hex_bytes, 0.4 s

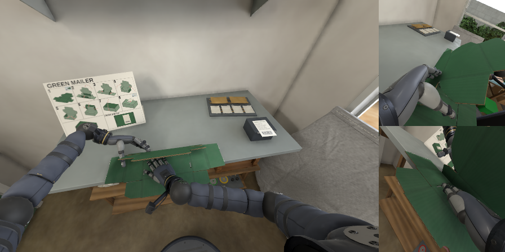R -133 625 278, -17 96 22, -58 -27 76, 29, tips 55 104 75, 26 143 98, 5 153 102, -17 145 97, -40 122 87. L -234 522 335, 54 58 -61, -71 -7 -70, 96, tips 15 12 123, 21 -105 124, 5 -107 125, -12 -107 122, -28 -104 102. Base. Camera 1428, 0 70 71, 100 0 0

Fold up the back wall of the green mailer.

800800800800800800B8C8008008007FD80A7F37FD81E7EE8008008008008008007FA8058027F57E0802000800800800800800800800800800800800800800800800800800800
